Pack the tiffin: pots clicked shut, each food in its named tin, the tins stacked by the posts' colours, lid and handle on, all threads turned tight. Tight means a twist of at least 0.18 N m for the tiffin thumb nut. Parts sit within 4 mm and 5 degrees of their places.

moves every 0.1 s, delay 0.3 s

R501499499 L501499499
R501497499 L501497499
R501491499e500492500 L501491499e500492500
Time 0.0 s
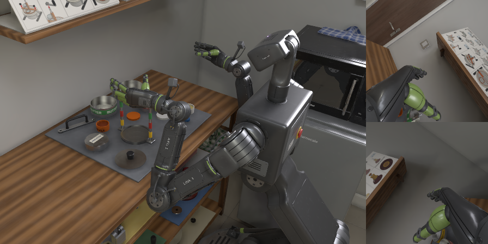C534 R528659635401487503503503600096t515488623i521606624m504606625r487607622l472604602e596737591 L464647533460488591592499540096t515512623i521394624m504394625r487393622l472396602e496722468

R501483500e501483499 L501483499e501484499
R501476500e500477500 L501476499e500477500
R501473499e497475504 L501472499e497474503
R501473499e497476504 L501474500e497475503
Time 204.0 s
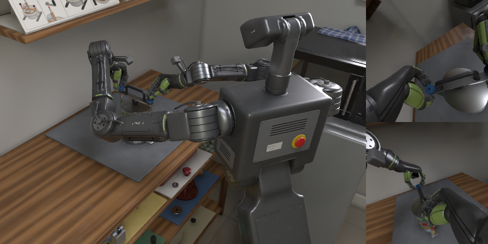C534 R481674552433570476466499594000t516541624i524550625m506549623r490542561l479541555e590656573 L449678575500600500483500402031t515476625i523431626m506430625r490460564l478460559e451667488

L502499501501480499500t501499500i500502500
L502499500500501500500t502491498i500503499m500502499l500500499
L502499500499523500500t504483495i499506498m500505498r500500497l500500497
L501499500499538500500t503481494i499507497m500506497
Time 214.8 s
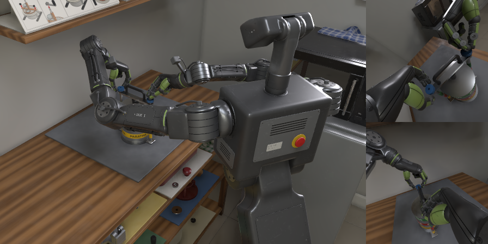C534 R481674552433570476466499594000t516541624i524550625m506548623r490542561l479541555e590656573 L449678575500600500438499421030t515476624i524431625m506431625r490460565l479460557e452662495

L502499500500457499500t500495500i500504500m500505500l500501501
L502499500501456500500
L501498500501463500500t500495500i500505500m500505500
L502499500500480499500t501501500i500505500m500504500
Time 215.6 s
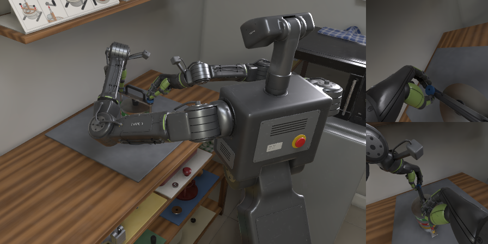C534 R481674552433570476466499594000t516541624i524550625m506548623r490542561l479541555e590656573 L449678575500600501529501404023t515475625i524436625m506437625r490460566l478461559e450667486

L500499500500544500500t500479493r500500497l501499497
L500498501500544500500i499509498r500500497
L501498501500544500500t499481494l500500498
L501499501500544500500i498510497r500500497l500500498
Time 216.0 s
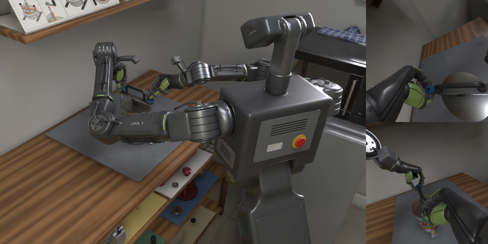C534 R481674552433570476466499594000t516541624i524550625m506549623r490542561l479541555e590656573 L449678575500600499470499405018t517470624i524436625m506438624r491460563l479460557e450665488

L501499500500538499500t499488497i499506498m500504498r500500499l500500499
L501498500501521499500t500498500i500501500m500501500r500500501l500500501
Lt500502500i500498500m500498500
Lt500504500i500496500m500496500
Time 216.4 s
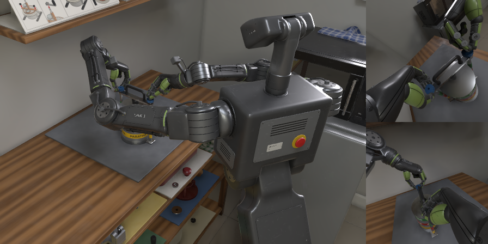C534 R481674552433570476466499594000t516541624i524550625m506548623r490542561l479541555e590656573 L449678575501600500418500442018t517470624i524436625m506438624r491460560l479460555e454658501

hold
hold
Lt499501500m500497500r500500501l500500501
Lt498501500i499499500m500497501r500500502l500500502
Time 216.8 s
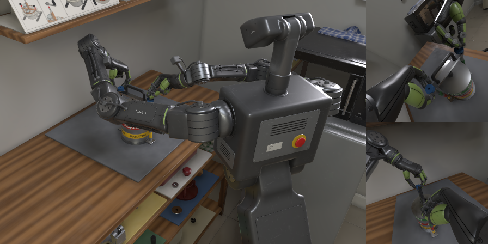C534 R481674552433570476466499594000t516541624i524550625m506548623r490542561l479541555e590656573 L449678575501600501417501444025t517474624i525432625m506435624r491460562l479460556e455657502

L502499499500494500500t498501500
L502499499500477501500m501498501r500500502l500500502
L501499499500462501500t499501500i500499500r499500502
L501498499500457500500
L501498500500457499500r500500502l500501501
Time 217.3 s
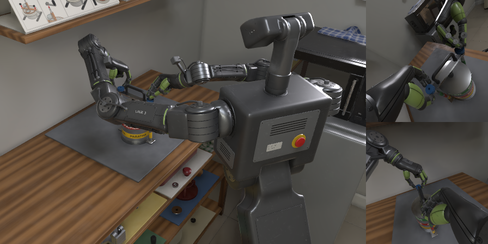C534 R481674552433570476466500594000t516541624i524550625m506548623r490542561l479541555e590656573 L449678575500600500427500432029t516475624i524431625m506431625r491460564l478460558e453660498

L501499500501457499500r500500501
L502499500501456500500t500496500i500504500m500505500
L502499500500456500500
L501498500500463499500t500496500i500504500m500505500
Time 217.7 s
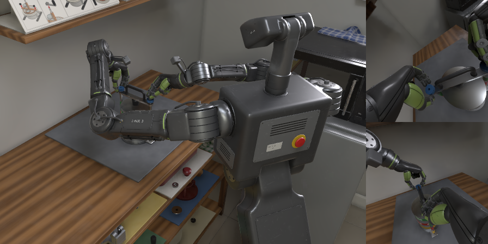C534 R481674552433570476466499594000t516541624i524550625m506548623r490542561l479541555e590656573 L449678575500600500474500403030t515476624i524430625m507431625r490460566l478461559e450665486

L502499500500480499500t500501500i500504500m500505500l501500500
L502499500500501500500i500504500m500503500
L502500500500523500500t502496499i500501500m500501499
L501500500499538500500t502488497i499502499m500503498r500499498l500500498
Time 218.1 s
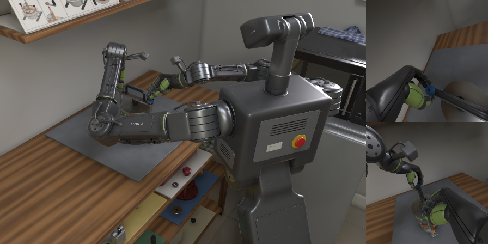C534 R481674552433570476466499594000t516541624i524550625m506548623r490542561l479541555e590656573 L449678575500600500531500405024t514474624i524434625m507436625r490460566l478461560e450667485

L500499499500543500500t501485497i499503499m500504498r500500497
L501498500500543500500t500486497i499506498m499505498l501500497
L501499500500543500500t499485496i499508498m499506498r500500497
L501499500500544500500t499484495i499509497m499507497r500500497l501499497
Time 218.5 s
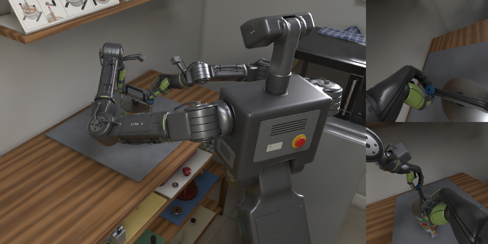C534 R481674552433570476466499594000t516541624i524550625m506548623r490542561l479541555e590656573 L449678575500600500485500401020t516472624i523436625m507438624r490460564l479461558e450665486

L501499500500544500500t500482494i499510497m500507497
L501499500500537500500r500500497l500500498
L501498499500520501500t499481494i498512496m500509497l500500498
Rt501503498 L501498499500506501500r500499497l500500498
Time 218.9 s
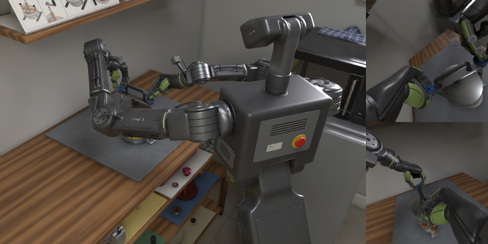C534 R481674552433570476466499594000t516541624i524550625m506548623r490542561l479541555e590656573 L449678575501600500428500430018t515470624i524436625m506439624r490460561l479460555e453660497

hold
Lr500499498l500499498
Lt500489497i499507498m500506498r500500499l500500499
Rt500503499 Lt500498500i500501500m500501500r500500501l500500501
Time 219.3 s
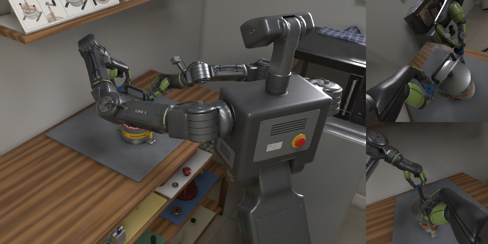C534 R481674552433570476466499594000t516541624i524550625m506548623r490542561l479541555e590656573 L449678575501600500417501444018t515470624i523436625m506439625r490459558l479460553e455657502

Lt500502500i500498500m500498500
Lt500504500i500496500m500496500r500500501
Lt500504500i500496500m500496500
Lt500503500i500497500m500497500
Li500499500m500496500r500500502l500500502
Lt500501500r500501504l500500503
